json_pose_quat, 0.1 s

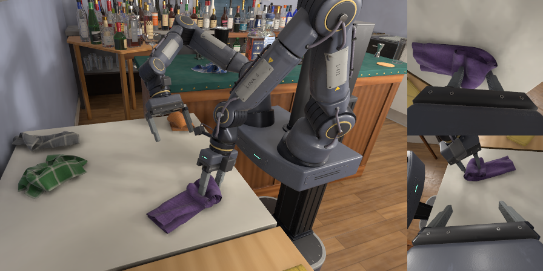R 453 -27 888, -12 66 -74, 98 17 0, 110. L 413 165 801, 25 8 -97, -91 -32 -26, 51. Base. Camera 685 681 1301, -37 -79 -49, -91 40 4
{"right": {"position": [0.453, -0.027, 0.888], "rotation": [0.276, -0.601, -0.714, -0.230], "gripper": 0.110}, "left": {"position": [0.413, 0.165, 0.801], "rotation": [0.106, -0.808, 0.575, -0.077], "gripper": 0.051}, "base": [0.000, 0.000, 0.000]}

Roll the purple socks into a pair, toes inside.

{"left": {"position": [0.417, 0.166, 0.800], "rotation": [0.105, -0.808, 0.575, -0.076], "gripper": 0.041}}
